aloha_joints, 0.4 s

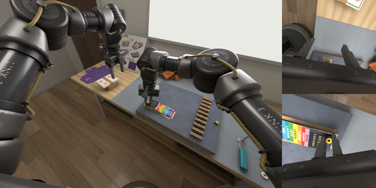R joints 99 -12 -109 57 -77 19 156, 575 37 861, 0 0 -100, -7 100 0, 16. L joints 117 11 -129 59 -75 40 19, 654 232 999, 0 0 -100, 91 -42 0, 71. Torso joints 651. Base. Camera 132 12 1351, 71 11 -69, 15 -99 0
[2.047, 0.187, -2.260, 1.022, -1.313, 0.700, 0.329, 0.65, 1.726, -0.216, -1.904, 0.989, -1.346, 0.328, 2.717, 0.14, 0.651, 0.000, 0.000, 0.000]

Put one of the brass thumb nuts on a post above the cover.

[2.047, 0.188, -2.259, 1.023, -1.313, 0.699, 0.330, 0.65, 1.741, -0.221, -1.937, 0.996, -1.319, 0.357, 2.689, 0.28, 0.651, 0.000, 0.000, 0.000]
